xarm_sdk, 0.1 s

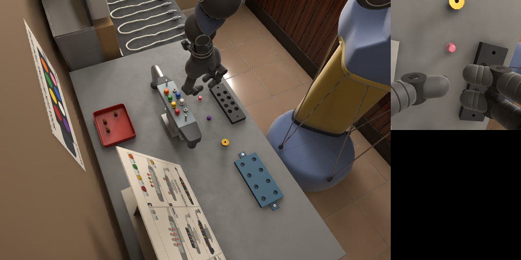R 447 -650 105, -19 6 -98, -82 54 19, 11, tips 0 -18 159, 15 16 160, -15 16 160. Base. Camera 992 -527 769, -49 -12 -86, -33 94 6
arm.set_servo_cartesian([447.1, -649.9, 104.5, 169.0, -2.8, -122.9])
arm.set_gripper_position(63)
arm.move_thumb(0.0, -17.8, 158.7)
arm.move_index(15.2, 16.3, 160.2)
arm.move_middle(-15.2, 15.6, 160.0)
base.move(0.0, 0.0, 0.0)

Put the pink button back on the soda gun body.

arm.set_servo_cartesian([431.7, -654.9, 62.5, 168.3, -3.8, -112.7])
arm.set_gripper_position(60)
arm.move_thumb(0.0, -17.2, 158.7)
arm.move_index(15.2, 16.6, 159.9)
arm.move_middle(-15.2, 15.4, 159.3)
